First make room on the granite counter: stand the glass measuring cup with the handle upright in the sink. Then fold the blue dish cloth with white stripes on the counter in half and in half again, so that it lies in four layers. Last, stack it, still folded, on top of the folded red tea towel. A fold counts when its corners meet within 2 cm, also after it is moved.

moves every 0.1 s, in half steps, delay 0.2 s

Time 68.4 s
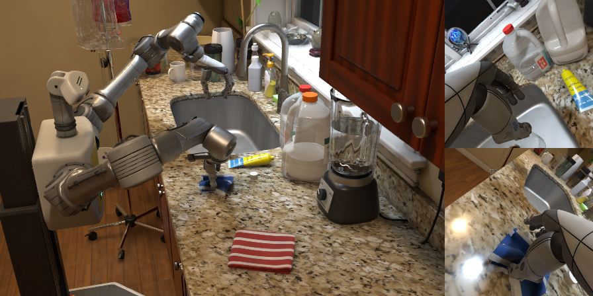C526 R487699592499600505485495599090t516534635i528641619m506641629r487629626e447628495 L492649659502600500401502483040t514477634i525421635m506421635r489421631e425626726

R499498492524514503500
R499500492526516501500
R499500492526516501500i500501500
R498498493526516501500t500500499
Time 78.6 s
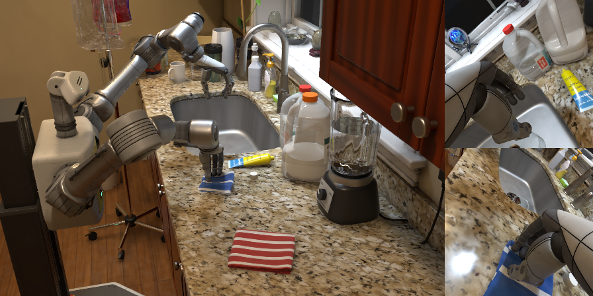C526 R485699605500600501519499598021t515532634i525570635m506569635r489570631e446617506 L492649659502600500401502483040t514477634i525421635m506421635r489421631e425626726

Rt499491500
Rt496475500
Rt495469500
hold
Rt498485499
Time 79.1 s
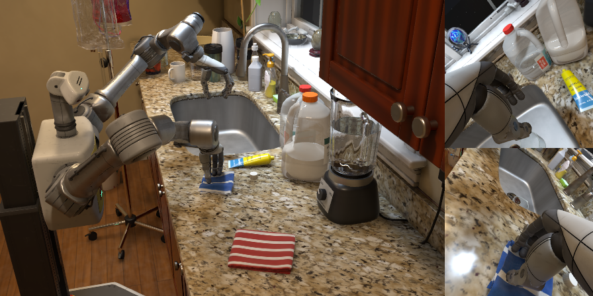C526 R485699605500600501519499598039t512513635i525569635m506569635r489570631e446617506 L492649659502600500401502483040t514477634i525421635m506421635r489421631e425626726

hold
hold
hold
Rt500499500m500501500
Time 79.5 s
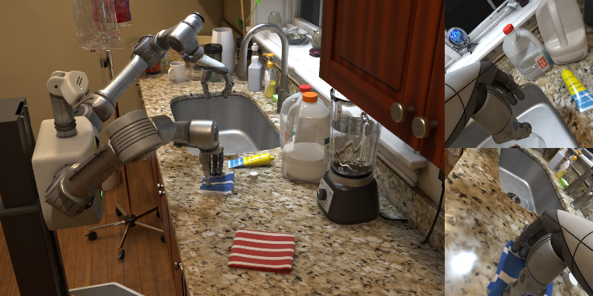C526 R485699605500600501519499598055t510498634i525569635m506569635r489570631e446617506 L492649659502600500401502483040t514477634i525421635m506421635r489421631e425626726

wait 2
R497490500
R497478500
R497472500
R497472500
R497482500
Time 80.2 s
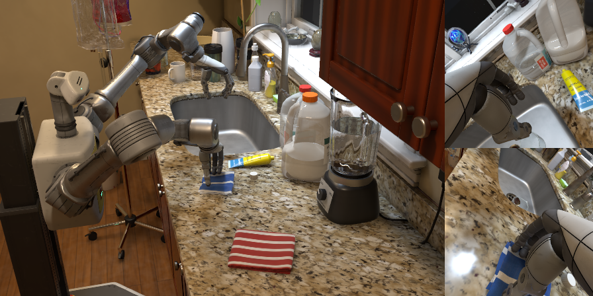C526 R485696605500600501519499598056t510498634i525569635m506569635r489570631e446617505 L492649659502600500401502483040t514477634i525421635m506421635r489421631e425626726

hold
hold
hold
hold
R501496487t500501500i500515500m500515500r500515500
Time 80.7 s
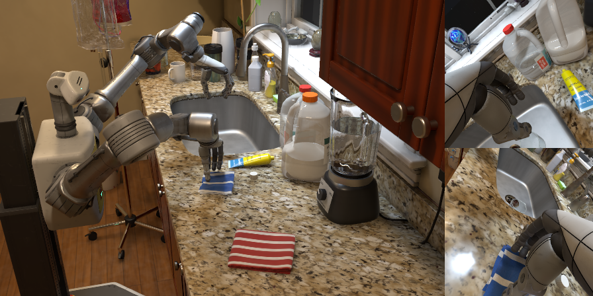C526 R485693605500600500519499598056t510498634i525569635m506569635r489570631e445617505 L492649659502600500401502483040t514477634i525421635m506421635r489421631e425626726

R503492476t501504500
R504492471t501507500
R504492471t502509500
R504494471t502510500
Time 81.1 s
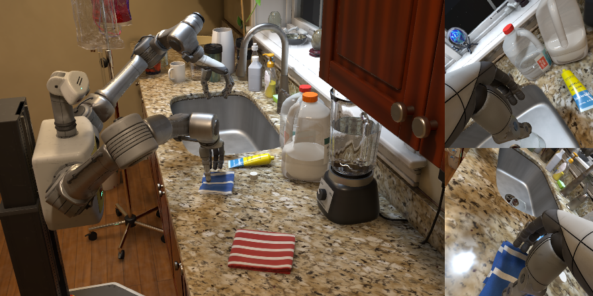C526 R486692601500600501519499598066t511502634i525584635m506584635r489584631e444618501 L492649659502600500401502483040t514477634i525421635m506421635r489421631e425626726

R504494474500498500500t502511500
R503496476502494501500t501506500
R501500477503492500500t501506500
R501500477501492498500t500506500i500497500m500498500
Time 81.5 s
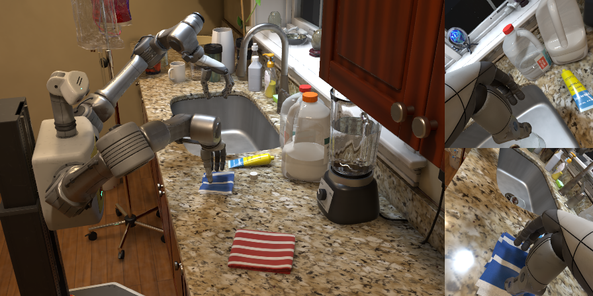C526 R487691595500600501517499598054t513514634i525584635m506584635r489585631e443622496 L492649659502600500401502483040t514477634i525421635m506421635r489421631e425626726

R502500480501492498500t500501500i501500500m500500501
Rt500501500i500501500m500501500
R500498497t500499500m500501500
hold
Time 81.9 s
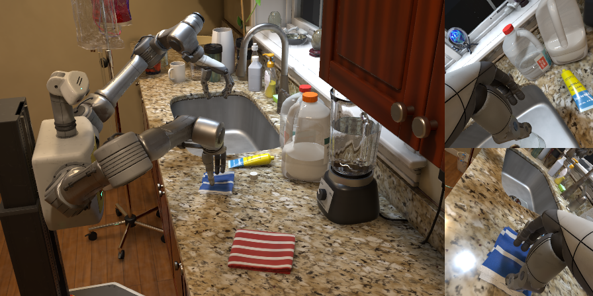C526 R488692591501600503512497599051t513517634i525584635m506584636r489585631e442624492 L492649659502600500401502483040t514477634i525421635m506421635r489421631e425626726

hold
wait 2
R497502500t501504500i500497500m500496500r500496500
R497506503t501505500i500495500m500495500r500495500
R497508503t501505500i500495500m500495500r500495500
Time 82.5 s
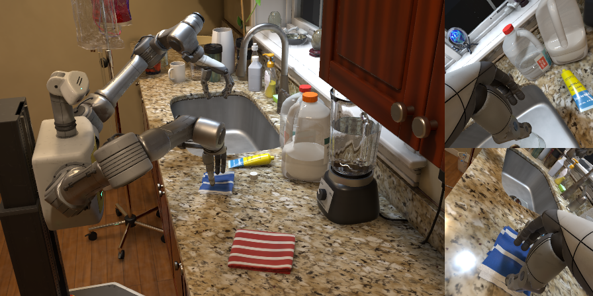C526 R488692591501600503512497599050t513518634i525584635m506583635r489584631e442624492 L492649659502600500401502483040t514477634i525421635m506421635r489421631e425626726

R497508500t501504500i500495500m500495500r500495500
R498508499t501504500i500496500
R499506502i500498500m500499500
R499506502t501515497i499492499m500496499
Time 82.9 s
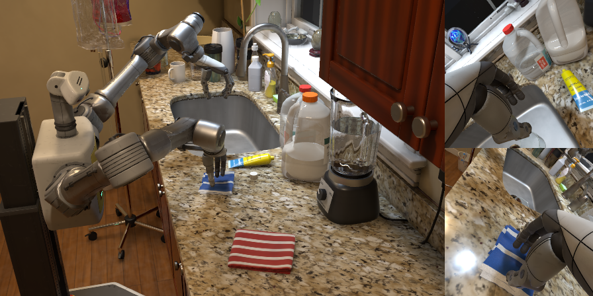C526 R488694592501600503512497599037t514524634i525577635m506577635r489577631e442625492 L492649659502600500401502483040t514477634i525421635m506421635r489421631e425626726

R497506500t500501500i500499500m500499500
R497504500
hold
hold
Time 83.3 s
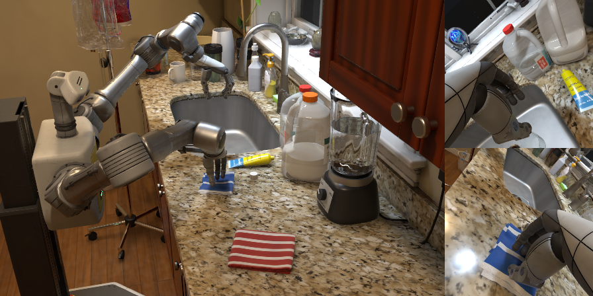C526 R488695592501600503512497599030t515528634i525574635m506575635r489577631e443625493 L492649659502600500401502483040t514477634i525421635m506421635r489421631e425626726

hold
R497514500
R499528502
R499520502
R497506500
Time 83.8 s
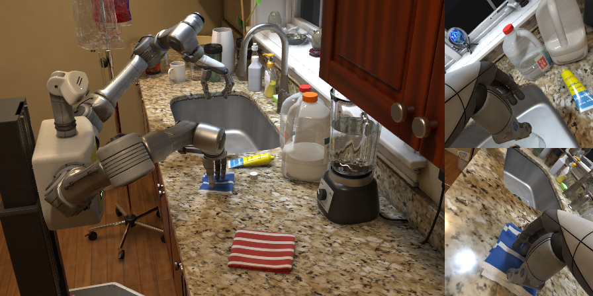C526 R488698592501600503512497599033t515526634i525575635m506575635r489577631e444625493 L492649659502600500401502483040t514477634i525421635m506421635r489421631e425626726

Rm500501500
Ri500501500
Rt500501500i500499500m500499500r500498500
Rt501504500i500496500m500496500r500495500
Rr500495500
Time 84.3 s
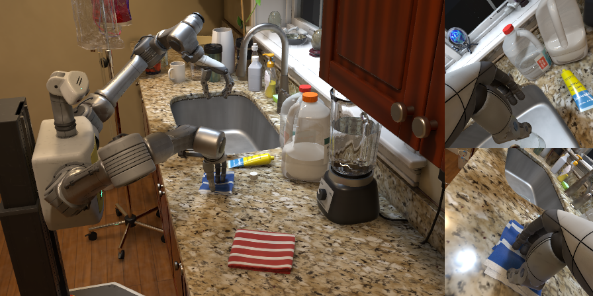C526 R488699592501600503512497599033t515526634i525575635m506575635r489576631e444625493 L492649659502600500401502483040t514477634i525421635m506421635r489421631e425626726

Rt501504500i500496500m500496500r500495500
Rt501503500i500496500m500496500r500495500
Rt501503500i500496500m500496500r500495500
Rt501503500i500496500m500496500r500495500
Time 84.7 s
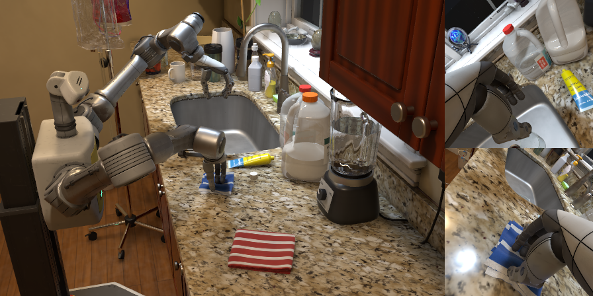C526 R488699592501600503512497599024t515530634i525570635m506570635r489569631e444625493 L492649659502600500401502483040t514477634i525421635m506421635r489421631e425626726

Rt501503500i500496500m500496500r500495500
Rt501503500i500496500m500496500r500495500
R498504499t501504500i500496500m500496500r500495500
Ri500496500m500496500r500494500
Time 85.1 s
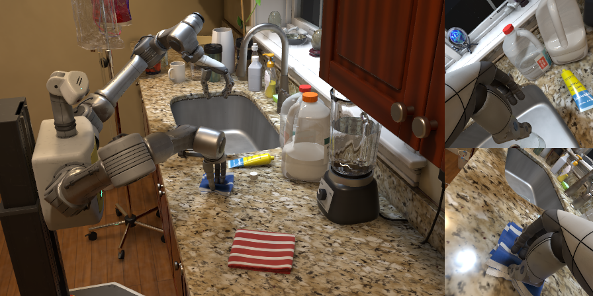C526 R488699592501600503512497599016t516533634i525565635m506565635r489563632e444625493 L492649659502600500401502483040t514477634i525421635m506421635r489421631e425626726

Rt501504500i500496500m500496500r500494500
Rt501504500i500496500m500495500r500494500
Rt501504500i500495500m500495500r500494500
Rt501505500i500495500m500495500
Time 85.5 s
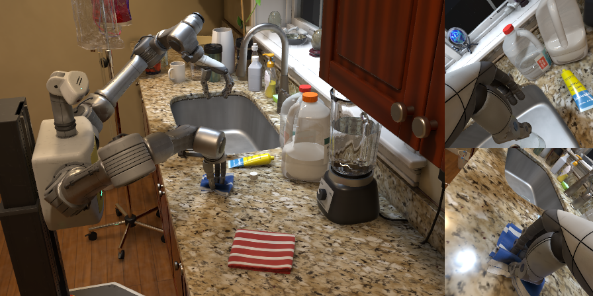C526 R488699592501600503512497599009t516536634i525561636m506561635r489556632e444625493 L492649659502600500401502483040t514477634i525421635m506421635r489421631e425626726

Rt500501500i500494500m500494500
Ri500493499m500494499
Rt501504499i500495499m500498499
Rt502520494i498491496m499495497
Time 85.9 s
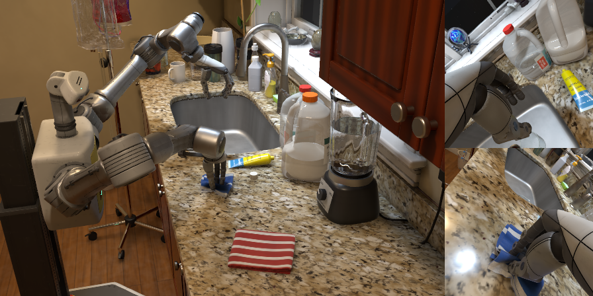C526 R488699592501600503512497599005t516535635i525556636m507557636r489552632e444625493 L492649659502600500401502483040t514477634i525421635m506421635r489421631e425626726

Rt504534487i496484492m499491495
Rt506542480i494479489m499488494
Rt505539480i493480490
Rt505539480
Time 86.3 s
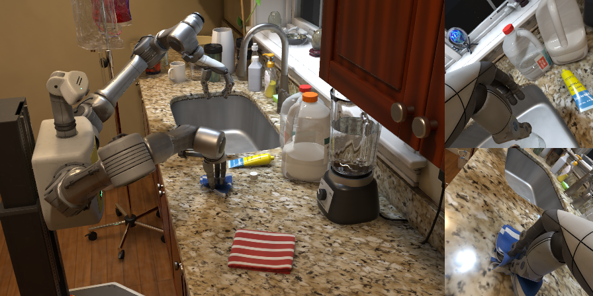C526 R488699592501600503512497599000t517540634i528553635m506556635r489552632e444625493 L492649659502600500401502483040t514477634i525421635m506421635r489421631e425626726

Rt505539480i493479489m500488494
Rt505539480i494477489
Rt505539480
Rt505539480m498487494
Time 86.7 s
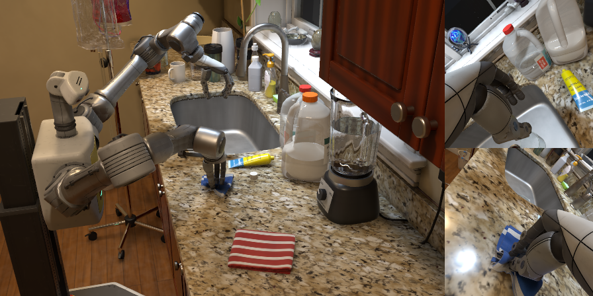C526 R488699592501600503512497599000t517541634i526555636m508556635r489552632e444625493 L492649659502600500401502483040t514477634i525421635m506421635r489421631e425626726

Rt505540480
R497494500t505540480
R497482503t505540479i493477488
R498472506t505540479i493476488m496486493
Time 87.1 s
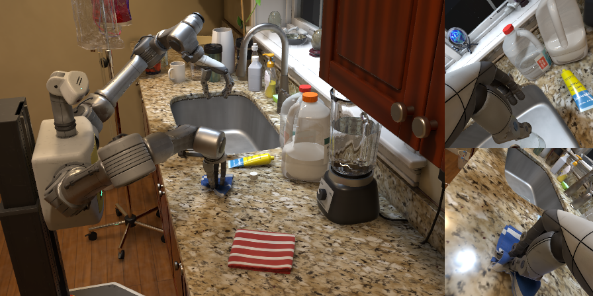C526 R488698592501600503512497599000t517541634i526555636m510556636r489551632e444625493 L492649659502600500401502483040t514477634i525421635m506421635r489421631e425626726

R498468509t505540479
R498478506t505541479
Rt506541479
Rt506541479
